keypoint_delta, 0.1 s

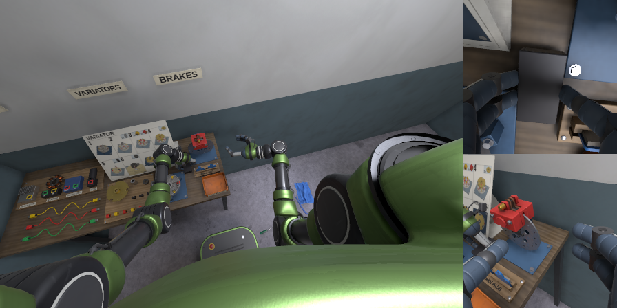R 10 714 473, -73 31 61, 64 0 77, 66, tips 0 -42 145, 12 41 146, -12 41 146. L -276 919 442, -5 99 10, 96 2 28, 37, tips 0 27 144, 12 -27 146, -12 -28 146. Base. Camera 951, 0 87 50, 100 0 0

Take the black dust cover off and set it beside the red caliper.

R500500500503499503497499496t500500500i500500500m500500500 L500502500486500495514501503t500466484i500529490m500529490 B500500500
